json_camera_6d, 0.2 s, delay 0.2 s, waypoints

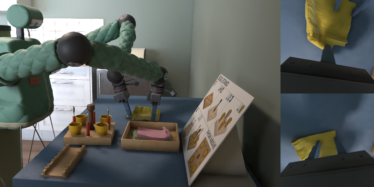R 67 112 1344, -12 97 22, -10 21 -97, 44. L -57 100 1382, 32 93 18, -10 22 -97, 0. Base. Camera 419, 2 -98 -22
{"right": {"position": [0.067, 0.112, 1.344], "rotation": [0.987, 0.140, -0.076, -0.105, 0.209, -0.972], "gripper": 0.044}, "left": {"position": [-0.057, 0.100, 1.382], "rotation": [0.941, -0.296, -0.165, -0.101, 0.218, -0.971], "gripper": 0.000}, "base": [0.000, 0.000, 0.000]}

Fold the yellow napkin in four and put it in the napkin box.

{"right": {"position": [0.066, 0.116, 1.347], "rotation": [0.987, 0.140, -0.076, -0.104, 0.209, -0.972], "gripper": 0.044}, "left": {"position": [-0.055, 0.102, 1.383], "rotation": [0.941, -0.296, -0.164, -0.101, 0.218, -0.971], "gripper": 0.000}, "base": [0.000, -0.001, 0.000]}
